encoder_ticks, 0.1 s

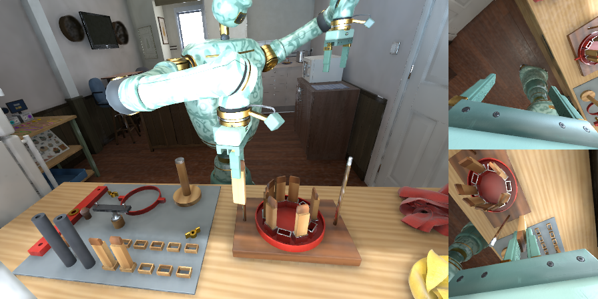R joints 92 53 -80 89 -134 122 -41, 510 -333 280, -1 0 -100, 56 -83 0, 13. L joints 138 53 -109 111 158 -118 95, 398 255 427, 0 0 -100, 0 -100 0, 110. Torso joints 377. Base. Camera 819 -569 543, -74 49 -47, 59 80 -9
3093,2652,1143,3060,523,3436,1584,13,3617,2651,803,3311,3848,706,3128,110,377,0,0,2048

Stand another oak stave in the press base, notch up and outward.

3137,2532,1133,2949,513,3463,1619,0,3621,2651,803,3310,3851,704,3129,110,376,0,0,2048
